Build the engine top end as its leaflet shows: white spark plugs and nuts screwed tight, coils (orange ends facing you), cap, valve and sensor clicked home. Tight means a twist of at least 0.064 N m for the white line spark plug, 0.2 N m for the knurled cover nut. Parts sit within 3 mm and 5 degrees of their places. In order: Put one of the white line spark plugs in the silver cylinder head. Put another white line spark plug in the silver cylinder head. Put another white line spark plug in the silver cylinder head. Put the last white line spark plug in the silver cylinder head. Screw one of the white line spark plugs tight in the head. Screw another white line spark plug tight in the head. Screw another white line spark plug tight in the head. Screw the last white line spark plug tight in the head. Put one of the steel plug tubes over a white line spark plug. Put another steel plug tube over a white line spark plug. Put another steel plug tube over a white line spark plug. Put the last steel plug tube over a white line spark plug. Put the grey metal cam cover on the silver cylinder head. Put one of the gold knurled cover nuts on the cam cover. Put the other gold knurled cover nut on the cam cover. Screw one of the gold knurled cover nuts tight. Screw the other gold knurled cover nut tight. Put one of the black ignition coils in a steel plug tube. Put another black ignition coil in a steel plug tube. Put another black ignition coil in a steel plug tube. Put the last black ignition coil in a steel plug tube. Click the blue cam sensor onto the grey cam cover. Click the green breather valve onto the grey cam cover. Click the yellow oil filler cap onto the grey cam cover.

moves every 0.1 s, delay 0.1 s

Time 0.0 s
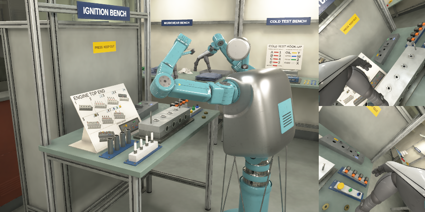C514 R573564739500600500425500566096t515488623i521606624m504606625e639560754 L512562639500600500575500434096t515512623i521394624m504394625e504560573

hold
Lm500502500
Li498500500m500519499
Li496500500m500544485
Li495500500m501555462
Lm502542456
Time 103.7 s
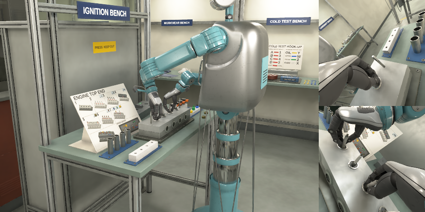C514 R517616678500600500403500525002t508539623i524556625m506556625e598575721 L496616640500600500445500583000t522457623i523447625m506443625e492544598

R501500499500557500500m499489494e483514440
R501499497500543500500
R500499498501520500500t513515494i497490495m499493496 Li499510496
hold
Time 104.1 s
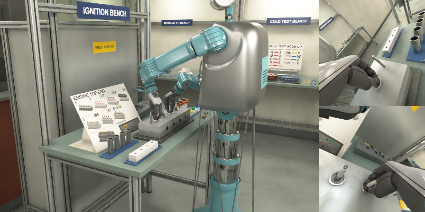C514 R517616678500600500440500580000t508542622i525556625m507553624e593582699 L496616640500600499445501584000t522457623i523447625m506443625e492544598

Rt515513494i497491496
Rt509513495i497492497m499492496 Lm499508497
Rt508510496i498494498m499495497 Lt498493497i498504498m500504498
Rt507499500i499500499m500502499 Lt500501500i499500500m500499500
Rt507488503i500506501m500510501 Li500499500
Rt507485503i500508500m500512501 L500501501t500502500i500499500m500498500
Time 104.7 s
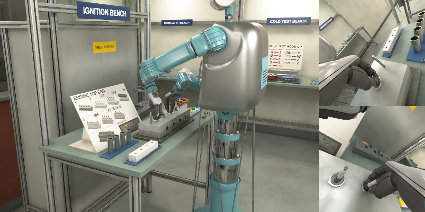C514 R517616678500600500441500581000t508543621i525557625m506554624e592582697 L496616640500600499445501583000t523457623i524446625m506443625e492544598

Rt507485503i500507500m500511501 Lt499503500i500498500m500497500
R499501500500501500500i499504500m500505500 Lt499504501i500497500m500496500
R500500500t501498500m500501500 Lt495513502i500490500m500492500
Ri499500500 Lt492516502i500491500m500494500
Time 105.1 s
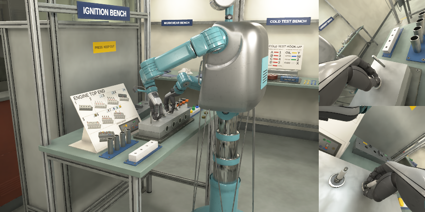C514 R517616678500600500442500581024t516527624i525566625m506566625e592582697 L496616640500600500445500583002t523458622i524444625m506440625e492544598

Lt490516502m500497501
Ri500499500 Lt495506501
R500493500 L500493500t499500500e496491500
R500482500 L500482500t501497500e492483498
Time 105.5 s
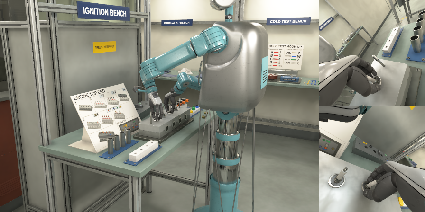C514 R517616678500600500442500582023t516528624i524566625m506566625e592582697 L496616640500600500445500583025t514475625i524435625m506434626e492544598

R499473500 L500473500e489475498
R500471500 L500470499e489473498
R501475501500493500500 L500474501500493500500e492480496
R501483503500482500500 L501482503500483500500
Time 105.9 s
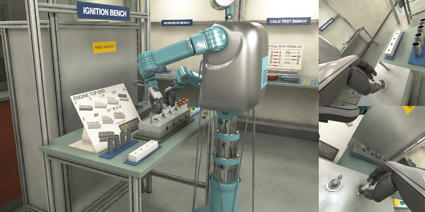C514 R517606678500600500442500581023t516528624i524565625m506566625e589580697 L496606640500600500445500583023t515472625i524435625m506435626e488535598

R502491505500469499500 L503490505500470500500
R503497507500458500500 L504496507500458500500
R504500508500451500500e521486557 L504499508500451499500
R504500508499449500500e518478559 L505500509500449499500
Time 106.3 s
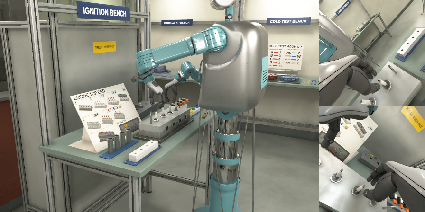C514 R518601679500600500414500550023t516528624i524565625m506566625e593579710 L497601642499600500416499554022t515472625i524435625m506435626e487534592

R504500508499449500500 L505500509500449500500
R504500508499449500500 L504500508501449500500
R504500508499448499500 L504501507501448500500
R504500509499449499500 L505501508501448500500
